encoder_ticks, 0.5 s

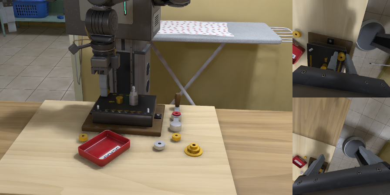R joints 144 23 -126 115 -59 40 -136, 457 -192 1138, 1 1 -100, -73 -68 -1, 110. L joints 110 17 -110 110 -71 13 99, 478 119 960, 0 0 -100, -99 -11 0, 23. Torso joints 711. Base. Camera 1326 458 1390, -87 -22 -45, -25 97 1
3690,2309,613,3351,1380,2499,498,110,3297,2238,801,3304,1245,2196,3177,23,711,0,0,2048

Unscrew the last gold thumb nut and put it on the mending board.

3693,2310,613,3352,1379,2502,498,110,3296,2239,814,3306,1232,2198,3896,0,709,0,0,2048
